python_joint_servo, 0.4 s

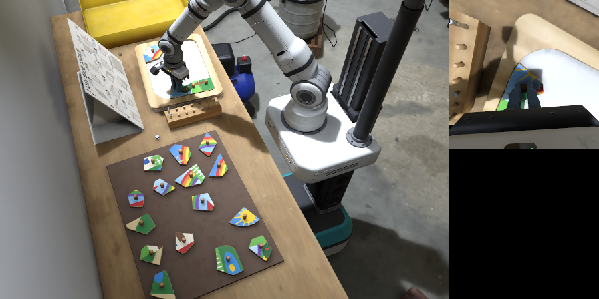R joints 43 37 108 -1 35 -69, 436 -350 908, -1 -1 -100, 45 -89 0, 11. Torso joints 543. Base. Camera 652 827 2078, -20 -56 -80, -94 34 -1
arm.servo_j([0.746, 0.640, 1.886, -0.015, 0.617, -1.205])
arm.gripper.move(0.011)
torso.move(0.543)
base.move(0.000, 0.000, 0.000)

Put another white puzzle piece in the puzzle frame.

arm.servo_j([0.746, 0.642, 1.886, -0.015, 0.615, -1.204])
arm.gripper.move(0.030)
